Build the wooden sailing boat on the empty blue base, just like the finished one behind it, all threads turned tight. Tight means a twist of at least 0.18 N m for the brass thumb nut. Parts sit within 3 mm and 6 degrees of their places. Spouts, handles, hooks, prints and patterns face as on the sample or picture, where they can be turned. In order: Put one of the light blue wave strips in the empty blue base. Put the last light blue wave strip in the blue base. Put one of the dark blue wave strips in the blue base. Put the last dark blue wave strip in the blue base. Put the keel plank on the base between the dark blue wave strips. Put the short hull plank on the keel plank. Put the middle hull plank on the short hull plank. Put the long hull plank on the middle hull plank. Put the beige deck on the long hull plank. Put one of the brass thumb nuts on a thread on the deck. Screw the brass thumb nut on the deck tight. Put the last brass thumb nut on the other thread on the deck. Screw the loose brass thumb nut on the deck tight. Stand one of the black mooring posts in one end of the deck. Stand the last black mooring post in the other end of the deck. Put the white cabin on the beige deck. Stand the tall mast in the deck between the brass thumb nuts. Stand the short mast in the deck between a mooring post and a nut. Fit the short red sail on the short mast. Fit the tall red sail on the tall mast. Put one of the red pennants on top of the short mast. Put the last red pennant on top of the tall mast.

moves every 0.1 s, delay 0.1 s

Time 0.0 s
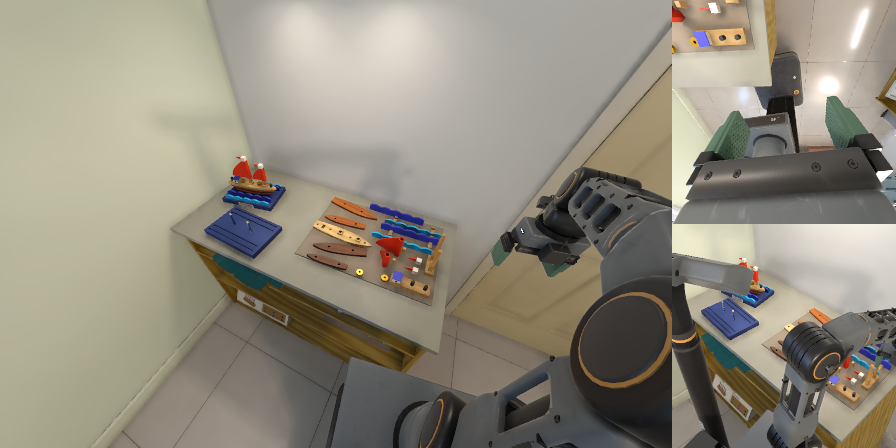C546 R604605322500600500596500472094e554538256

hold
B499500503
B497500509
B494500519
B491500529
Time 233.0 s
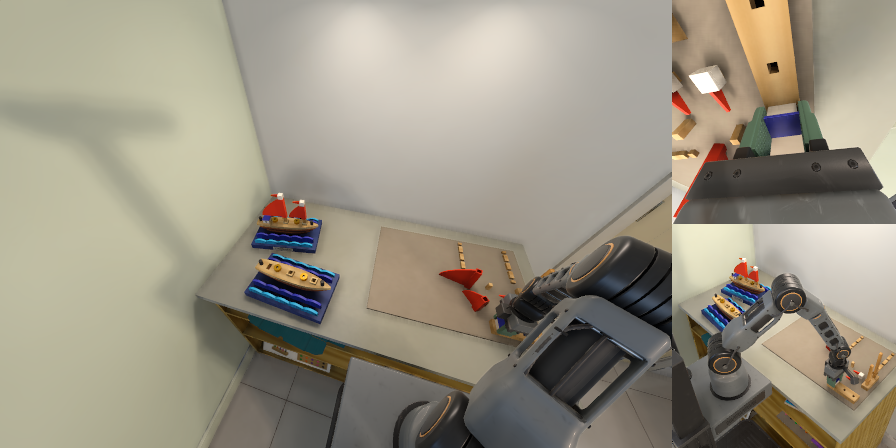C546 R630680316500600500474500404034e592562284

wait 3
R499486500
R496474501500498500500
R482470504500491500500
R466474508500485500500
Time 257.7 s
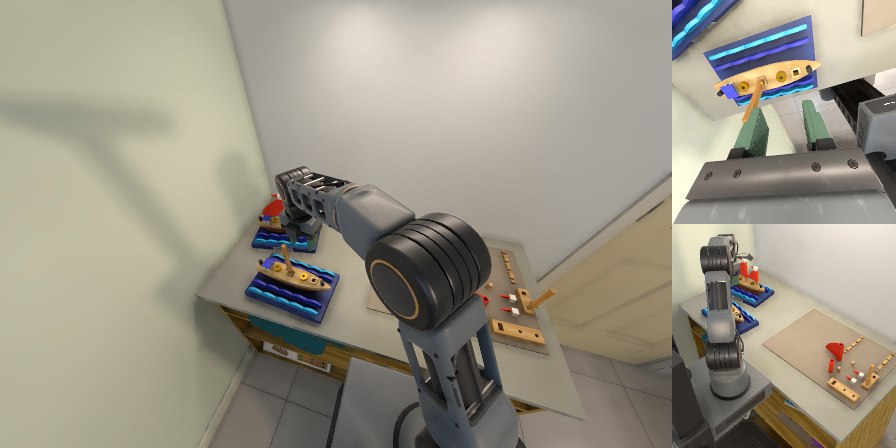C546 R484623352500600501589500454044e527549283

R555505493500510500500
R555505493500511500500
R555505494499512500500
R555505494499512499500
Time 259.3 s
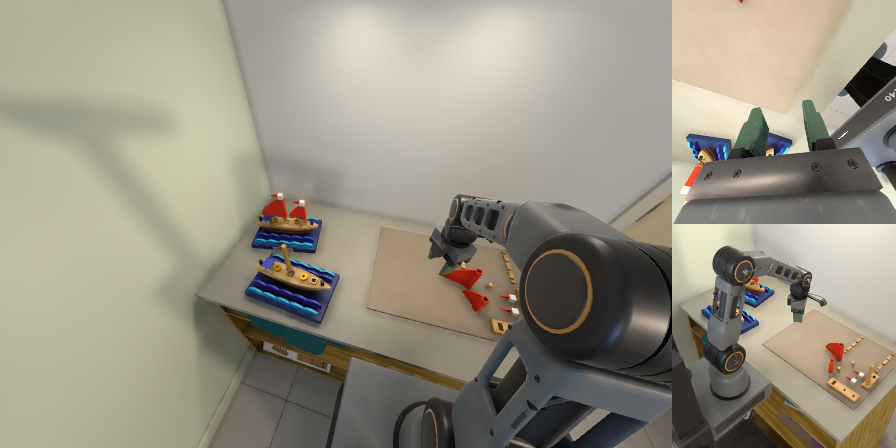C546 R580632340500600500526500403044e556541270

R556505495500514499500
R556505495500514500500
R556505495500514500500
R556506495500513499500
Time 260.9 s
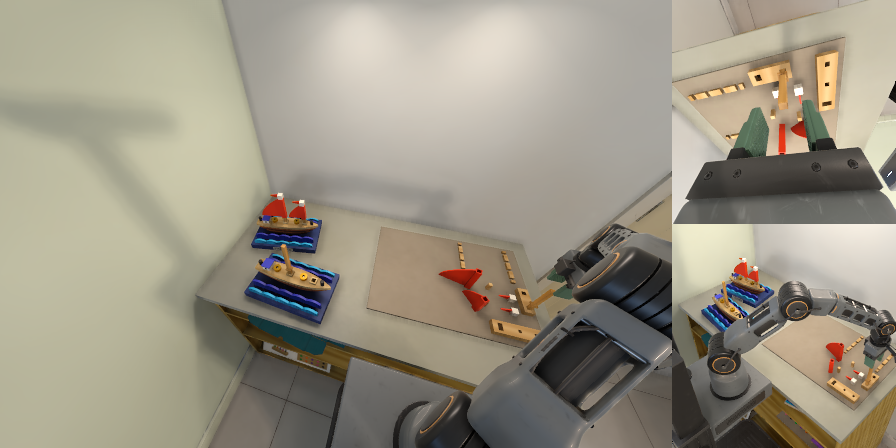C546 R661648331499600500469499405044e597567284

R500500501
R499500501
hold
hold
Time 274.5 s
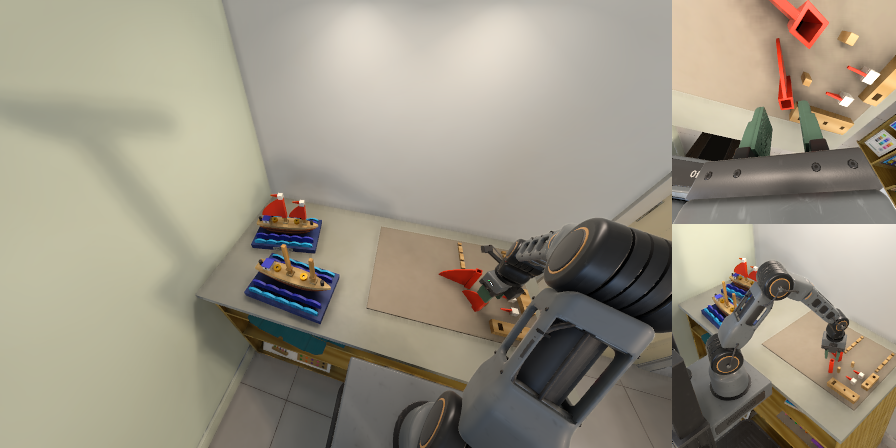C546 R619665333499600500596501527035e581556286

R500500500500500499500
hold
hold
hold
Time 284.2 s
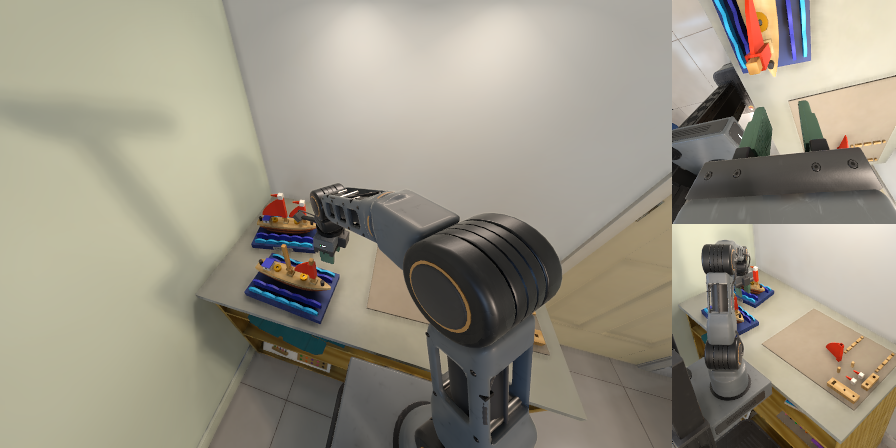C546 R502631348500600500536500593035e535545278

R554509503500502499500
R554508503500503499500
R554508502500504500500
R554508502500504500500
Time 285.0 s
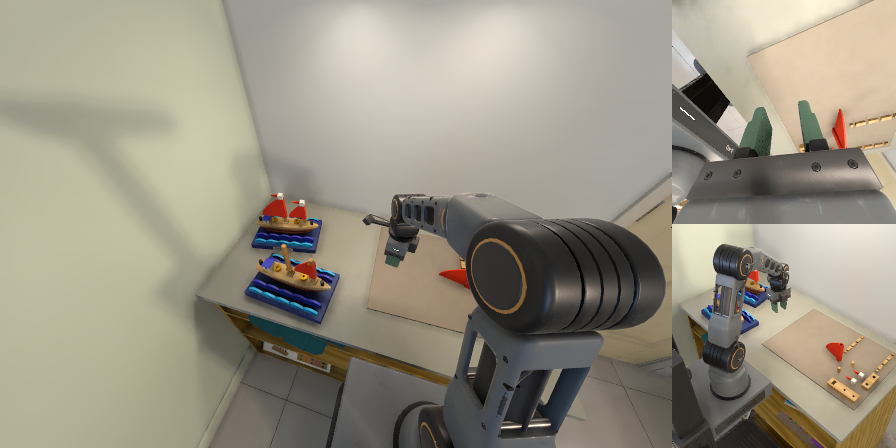C546 R550638350500600500544500590035e550544279

R554509503500504500500
R554509504500503500500
R555508504501503499500
R555509504
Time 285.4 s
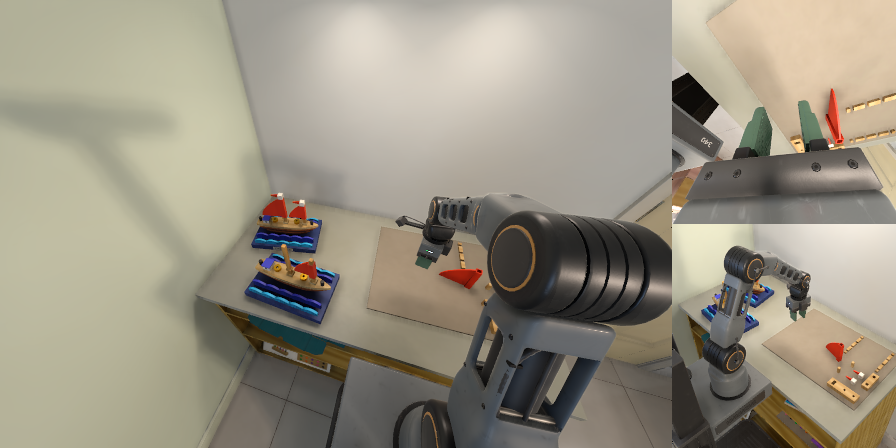C546 R573642352499600500549501587035e558547283

R554509503500502499500
R554509504
R554509504
R555509504
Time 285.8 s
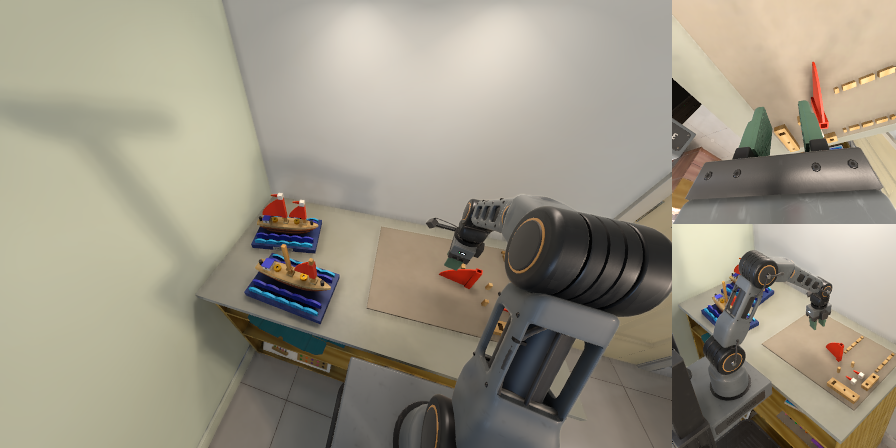C546 R594645353500600500551500586035e565550287

R553512504
R548516503500499500500
R532523502
R516527502
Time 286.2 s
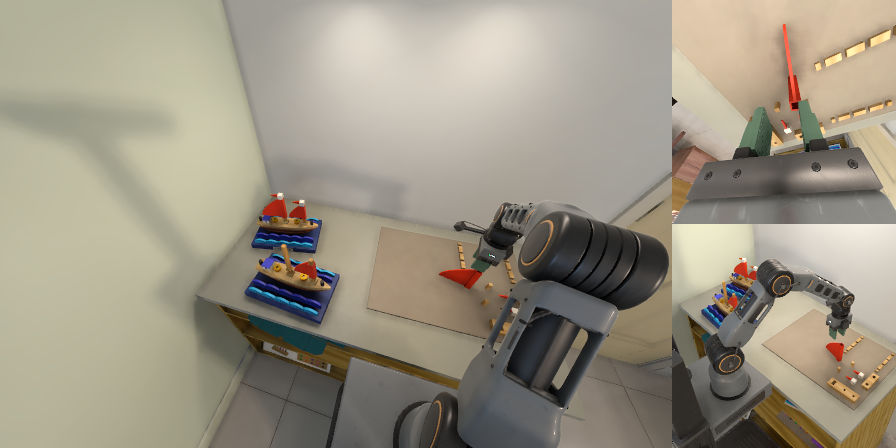C546 R618651354500600500550501586035e579560294

R505518502
R501506501
hold
hold
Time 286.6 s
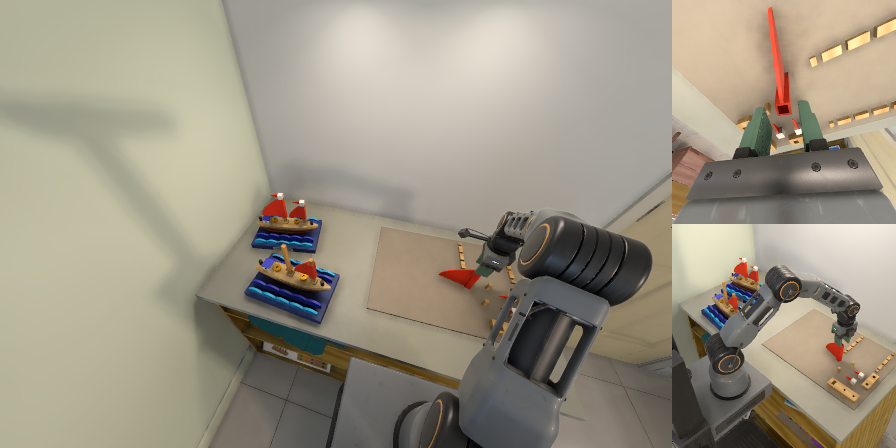C546 R621658354500600500550500587035e581563295

hold
hold
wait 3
R499512500
R499523500
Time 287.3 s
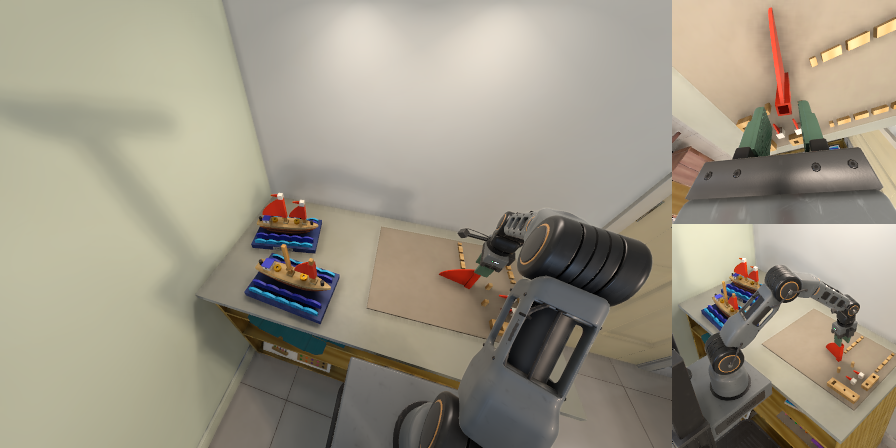C546 R621658354500600500550500587035e581562295

R500528500
R500524500
R500514500
R500505500
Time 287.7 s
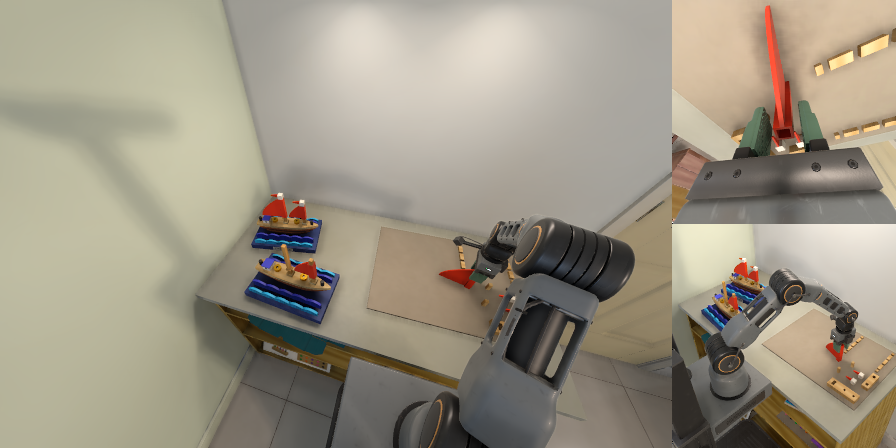C546 R621669354500600500550500587035e583568299

hold
R500500500500500500464
hold
hold
hold
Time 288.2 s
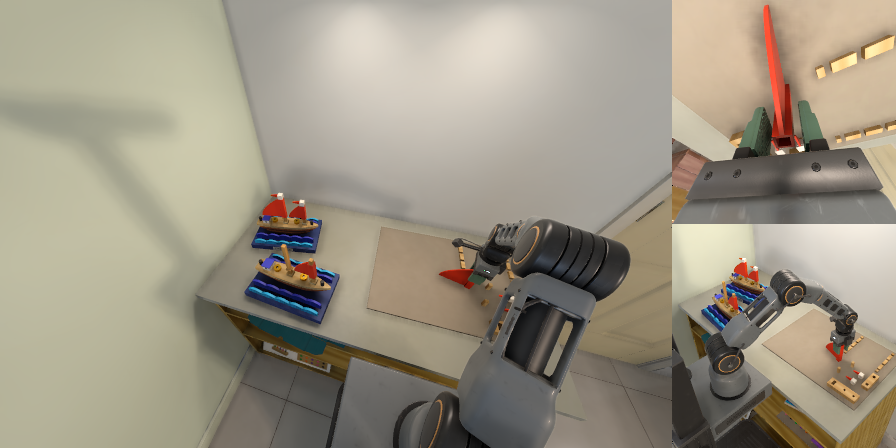C546 R621670354500600500550500587034e583568299

hold
hold
hold
hold
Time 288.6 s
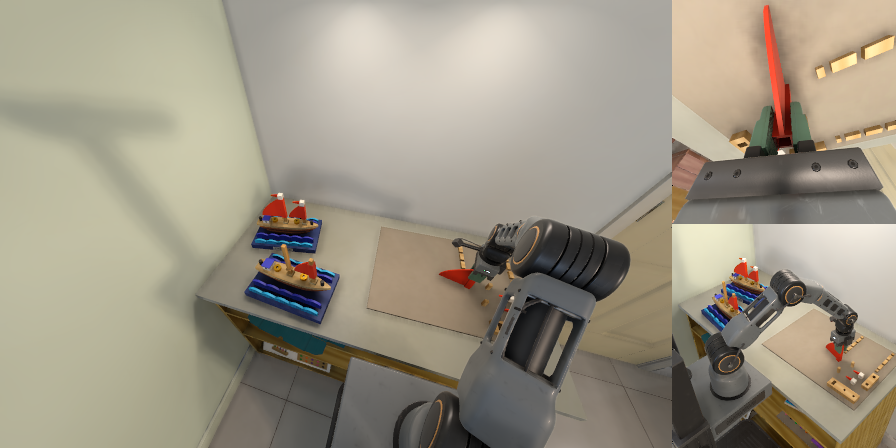C546 R621670354500600500550500587019e583568299

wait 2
R500487500
R500474500
R498466500
R492465500
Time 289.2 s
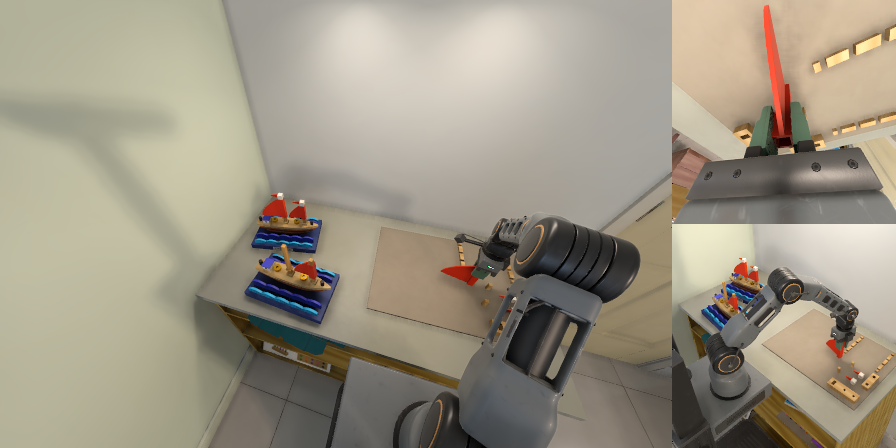C546 R620660354500600500550500587019e581563296

R477467500
R462471500
R453477500500500500500
R450481500
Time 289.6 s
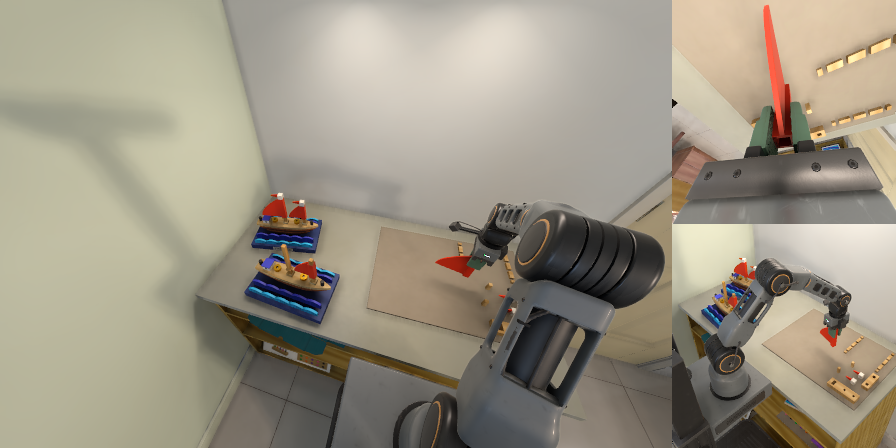C546 R606648354501600500550500587019e571554291

R449483500500499500500
R448483500
R448482500500498501500
R449482500500498501500
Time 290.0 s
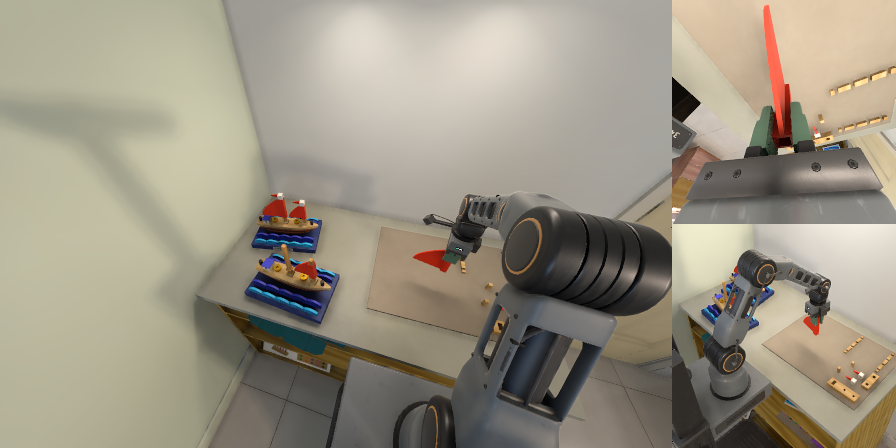C546 R586641354501600500549499587019e563549286

R449483500500497501500
R449483500500497500500
R449483500500497500500
R449483500500497501500
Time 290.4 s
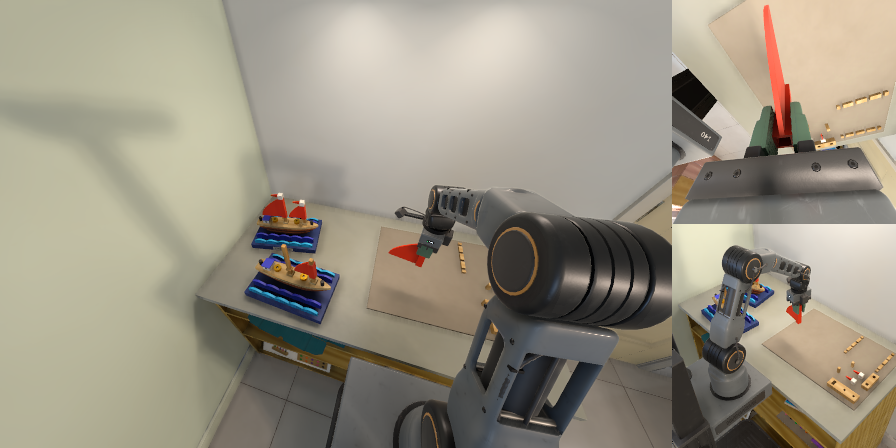C546 R561632354501600500545499589019e552544279

R449483501500496501500
R449482501500496500500
R448482501500497500500
R448483501500497501500
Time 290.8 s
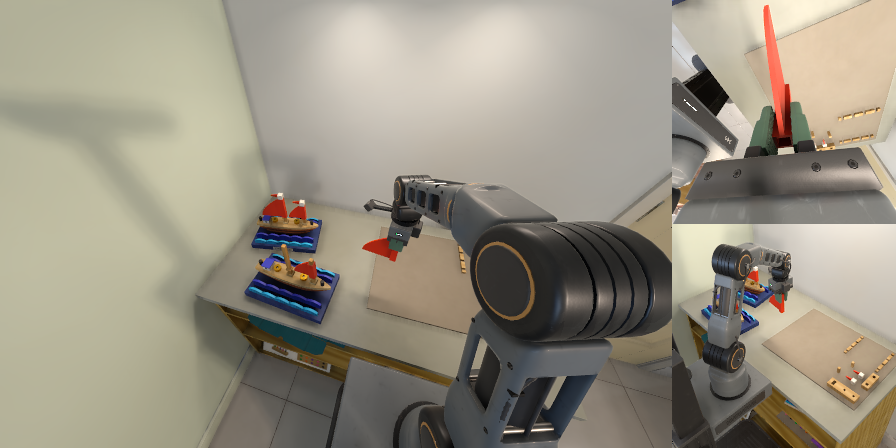C546 R539625354501600501540499592019e546543276

R449483500500496501500
R449482501500497501500
R449482501500498500500
R449483501500498500500
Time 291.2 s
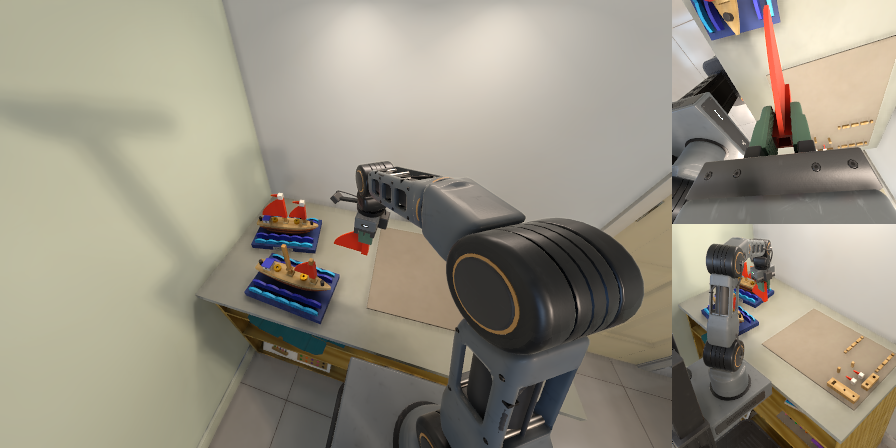C546 R516617354501600501536499593019e540543276

R449483500500498501500
R449483500500498501500
R449483500
R448483501
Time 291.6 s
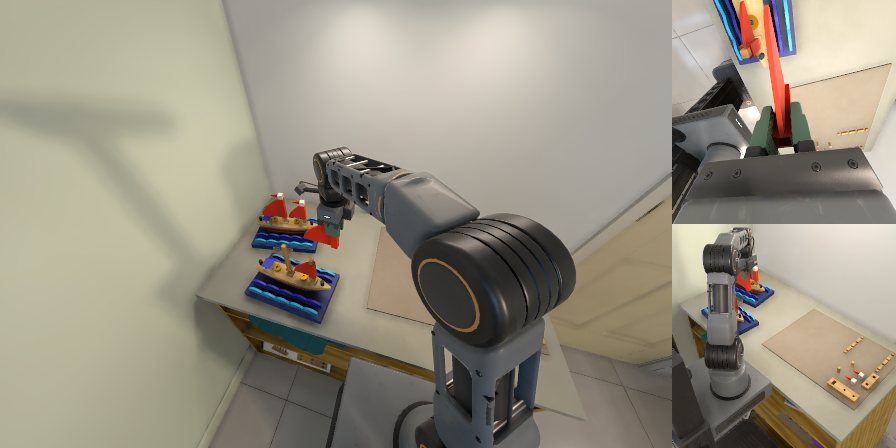C546 R494609354501600501534499594019e532546280

R448483501
R449483500
R450486500
R452491500500501500500
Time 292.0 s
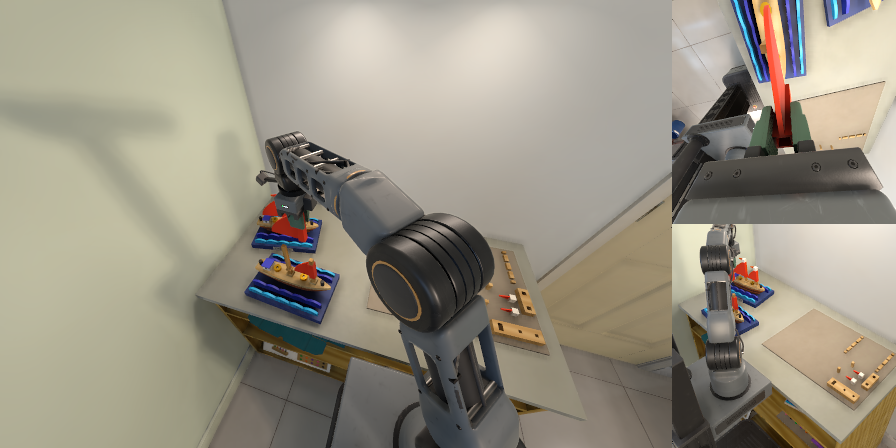C546 R474603354501600501534499594019e524551284

R466506501
R483519500
R495516500
hold
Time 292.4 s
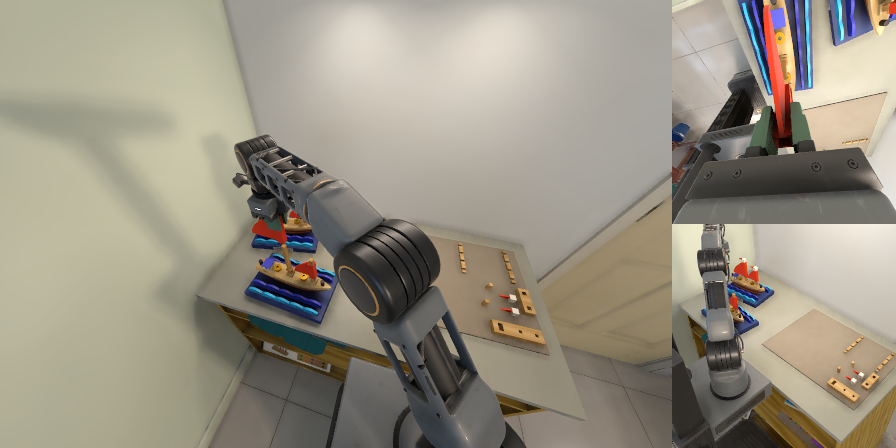C546 R461607354501600501535499594019e515558289

hold
hold
hold
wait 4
R500503500
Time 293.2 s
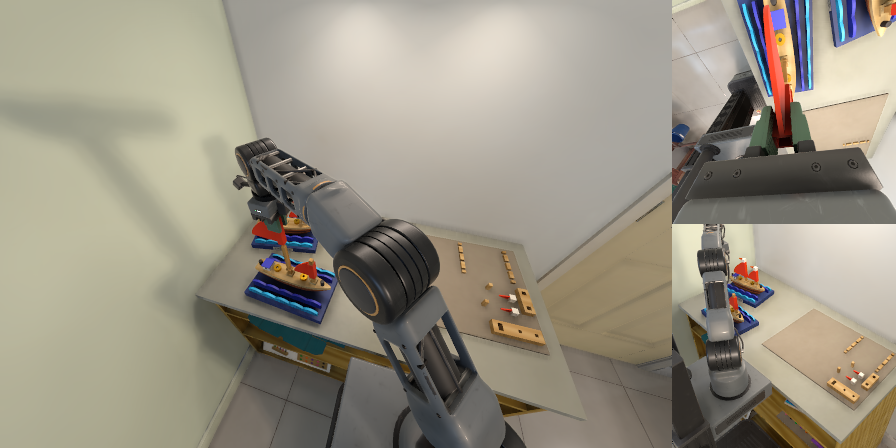C546 R462607354501600501535499594019e515558289

R500506500
R500508500
R501507500
R501507500500501501500
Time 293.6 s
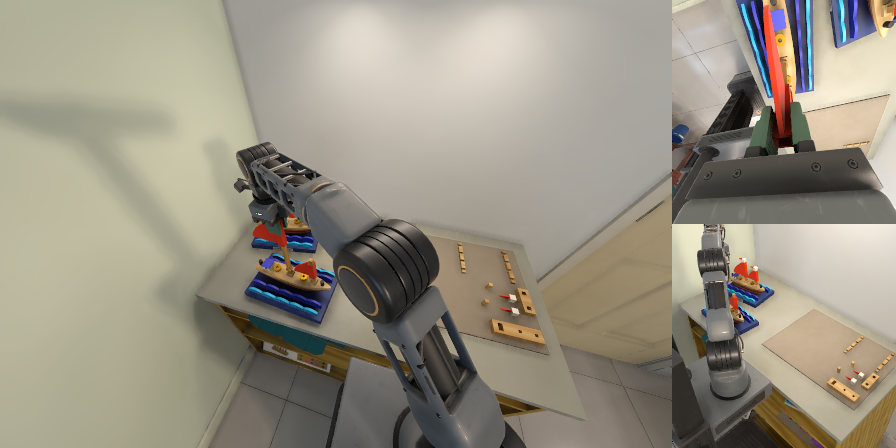C546 R462610354501600501535499594019e515558289

R500506500
R500504500500500500500
hold
hold
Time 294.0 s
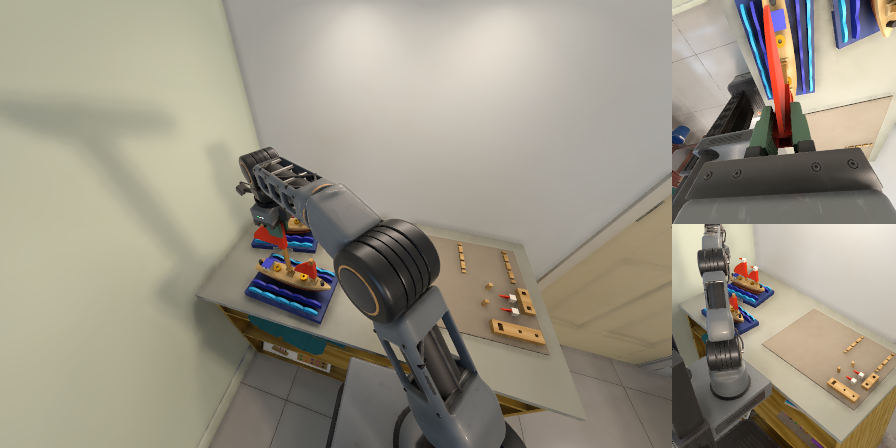C546 R462612354500600501535499594019e515558289

hold
R500512500
R501524500
R501529500
R500528500
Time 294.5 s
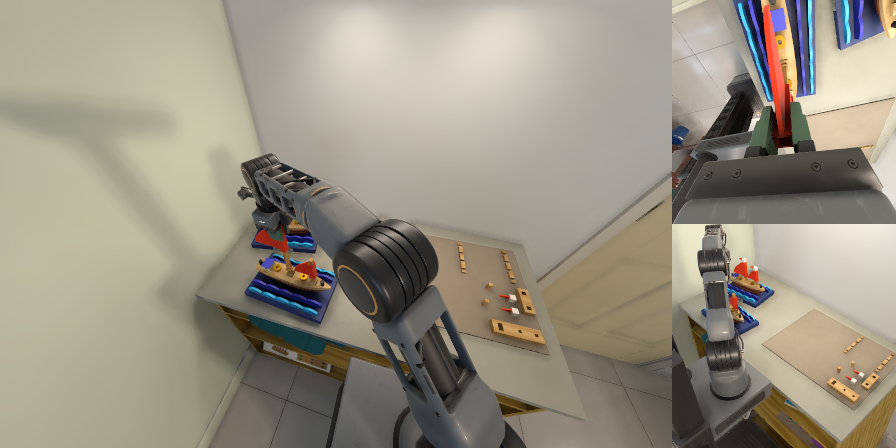C546 R462619354500600501535499594019e514559289

R500529500
R501530500
R501529499
R501527499
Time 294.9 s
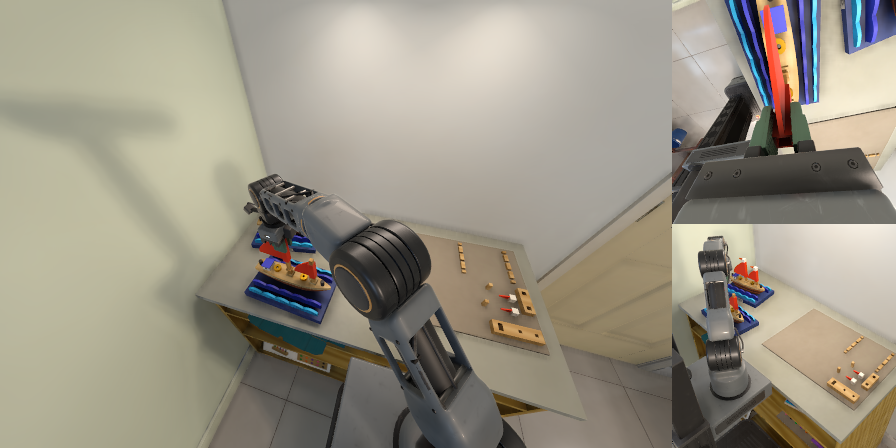C546 R462632355500600501535499594019e513561291

R500522500
R500515500
R501507500
hold
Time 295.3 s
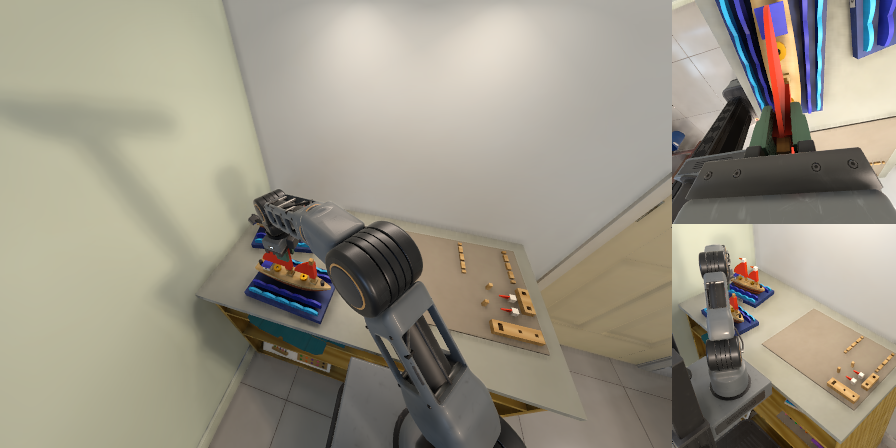C546 R462640355500600501535499594019e512563292

hold
R500501500500500500510
hold
hold
hold
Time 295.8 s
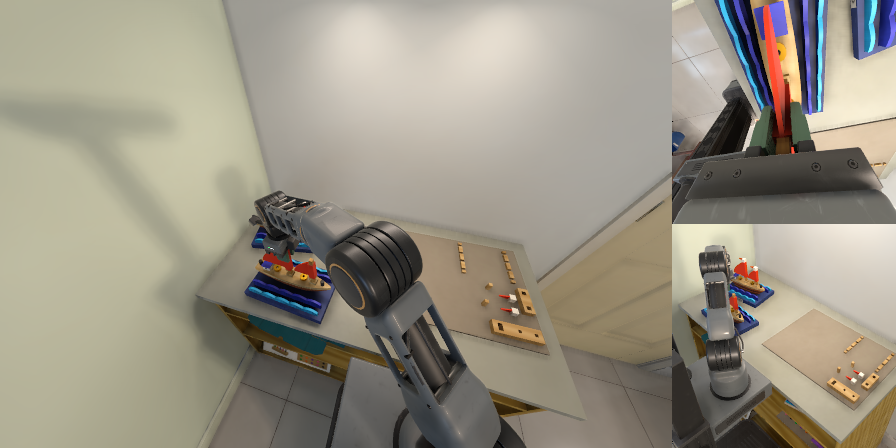C546 R462641355500600501535499594025e512563292

hold
hold
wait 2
R500487500
R500475500500500500506
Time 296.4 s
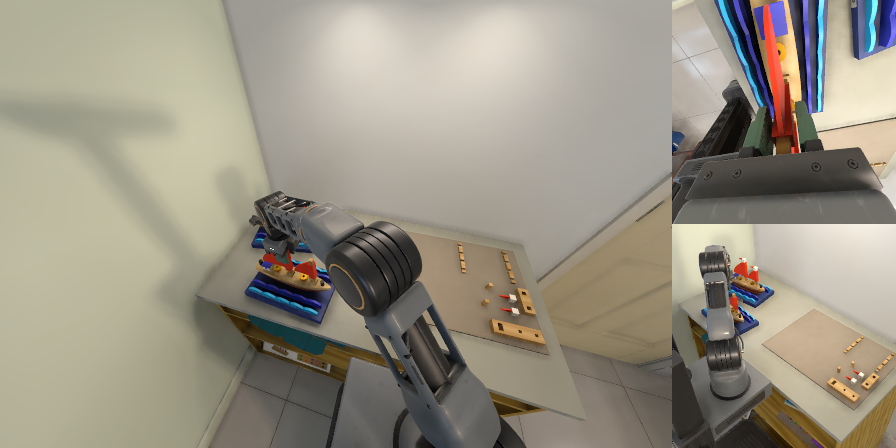C546 R462640355500600501535499594029e512562292

R500469500
R503469500
R514472499499499500500
R528477498499498500500
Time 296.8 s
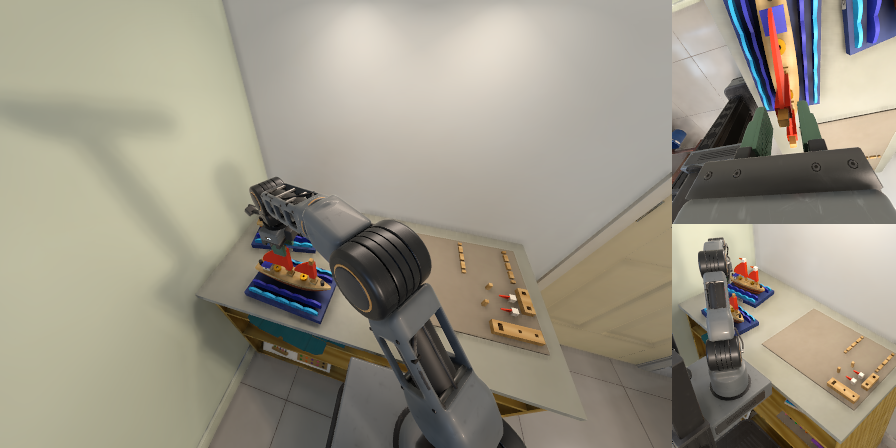C546 R463627354500600501535499594035e516558289

R541492497500497500500
R549506496500496500500
R552512496500497499500
R552512496500497499500
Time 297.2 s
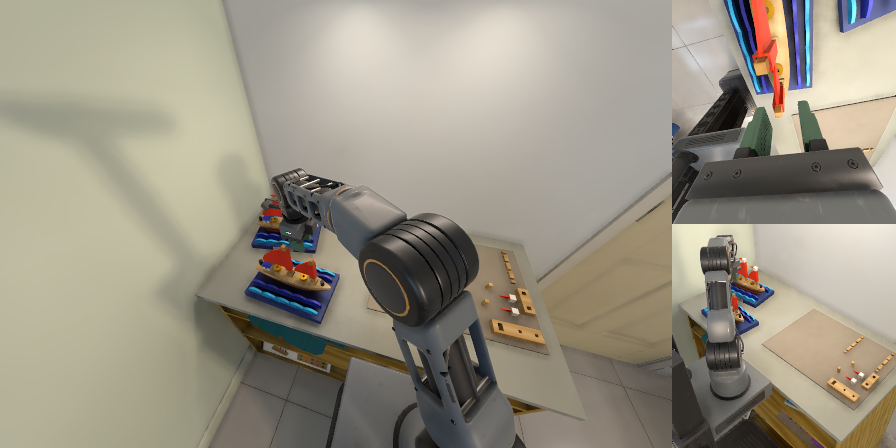C546 R478625353500600500531500595035e523552285

R552512496
R552513496500499500500
R553513496500499500500
R552512496
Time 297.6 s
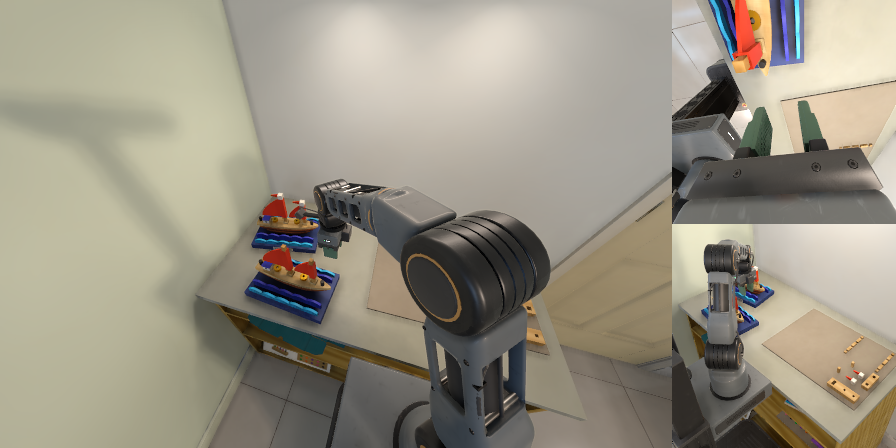C546 R504631351500600500528500596035e535546280

R552512496
R552512496
R552512496500501499500
R552513496500502499500
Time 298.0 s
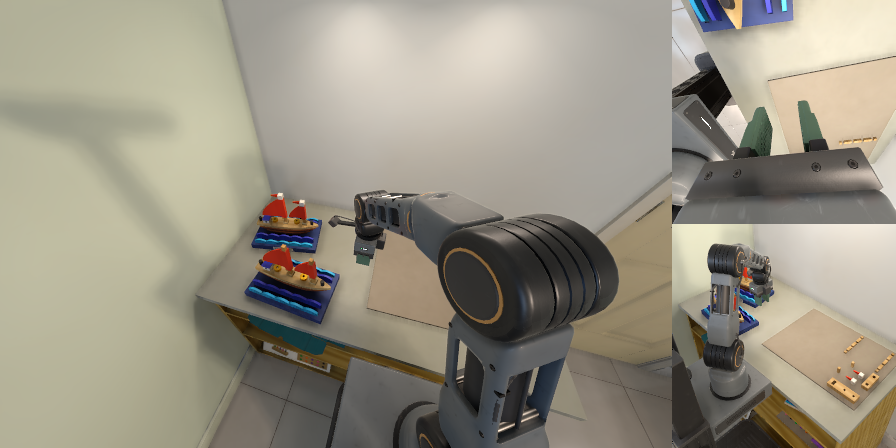C546 R527636350500600500527500596035e543544278

R552513496
R552512496500502500500
R552512496500502500500
R552513497500502499500
